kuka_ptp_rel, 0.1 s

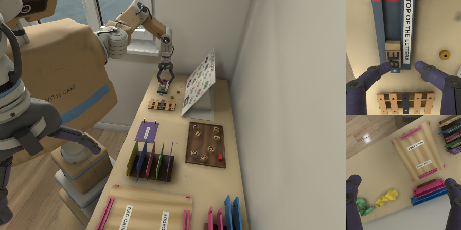R joints 149 -6 -131 66 -84 70 52, 387 -131 457, 0 0 -100, 0 100 0, 126, tips 0 -74 146, 0 74 147. L joints 72 124 -118 83 -47 21 -96, -39 673 70, 5 -8 -100, 84 54 0, 35, tips 0 26 146, 0 -26 146. Torso joints 549. Base. Camera 620 -137 737, -43 59 -68, 79 61 4

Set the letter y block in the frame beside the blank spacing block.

R: PTP_REL {A1 0.01, A2 0.05, A3 0.08, A4 0.06, A5 -0.02, A6 -0.06, A7 0.04}
L: PTP_REL {A1 1.17, A2 -0.94, A3 2.05, A4 3.78, A5 -1.79, A6 -3.34, A7 7.11}
L: GRIP(36.2)
